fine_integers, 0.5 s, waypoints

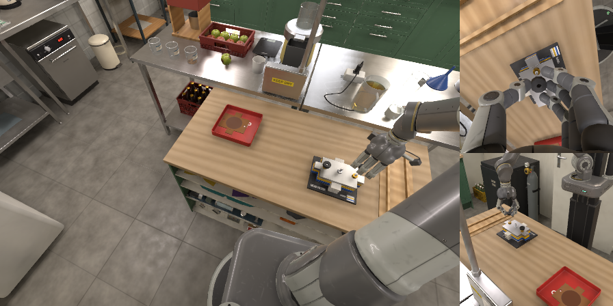R 541 -239 1021, 0 0 -100, -82 57 0, 27, tips 0 -21 175, 30 17 177, 0 29 179, -30 18 177. Base. Camera 8 175 1729, 53 14 -83, 26 -97 0
54111,-23858,102069,14640,-27779,-6,2684,0,-2114,17503,3034,1698,17675,0,2900,17936,-3034,1802,17668,0,0,0

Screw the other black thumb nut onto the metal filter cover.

54052,-23922,101890,14609,-27785,33,1310,0,-2137,17480,3034,2045,17765,0,2200,17739,-3034,2040,17795,0,-1,-3
